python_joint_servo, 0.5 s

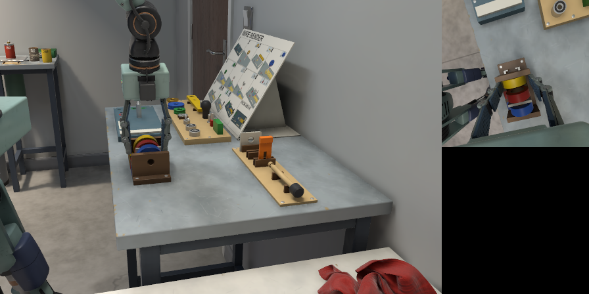R joints 6 22 22 131 4 28 89, 365 127 58, -4 17 -99, 98 21 0, 68. Torso joints 429. Base. Camera 470 -800 392, 7 94 -35, 100 -6 2
arm.servo_j([0.113, 0.391, 0.381, 2.289, 0.064, 0.482, 1.546])
arm.gripper.move(0.068)
torso.move(0.429)
base.move(0.000, 0.000, 0.000)

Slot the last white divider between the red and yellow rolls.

arm.servo_j([0.116, 0.390, 0.381, 2.291, 0.066, 0.482, 1.543])
arm.gripper.move(0.052)
